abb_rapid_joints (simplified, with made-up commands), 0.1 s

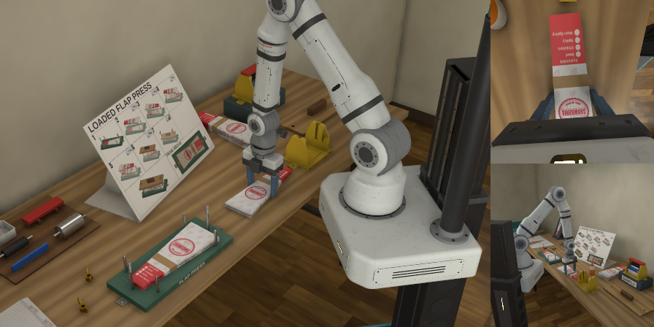R joints 52 39 135 0 6 84, 281 -281 814, 0 0 -100, -71 71 0, 68. Torso joints 547. Base. Camera 587 1210 1943, -14 -81 -57, -99 17 0
MoveAbsJ [51.8,39.4,134.9,-0.3,5.7,83.6], v10, fine, tool0;
g_MoveTo 68.2;
Set_torso [546.7];
Set_base [0.0,0.0,0.0];

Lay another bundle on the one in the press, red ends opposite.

MoveAbsJ [51.8,39.3,135.0,-0.1,5.7,83.4], v10, fine, tool0;
g_MoveTo 64.4;
